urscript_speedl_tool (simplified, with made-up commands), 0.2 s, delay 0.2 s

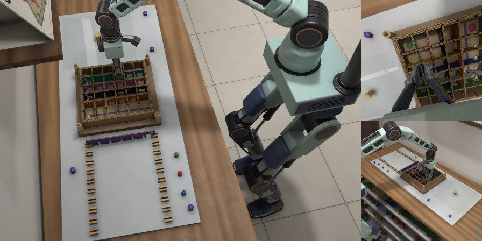R -227 1161 982, 0 100 0, 18 0 -98, 16. Base. Camera 1231, 0 83 55, 100 0 0

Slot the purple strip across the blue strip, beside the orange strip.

speedl(in_tool([-0.014, 0.071, -0.087, 0.00, -0.02, -0.90]), a=5)
rq_move(218)
set_base([0.000, 0.000, 0.00])
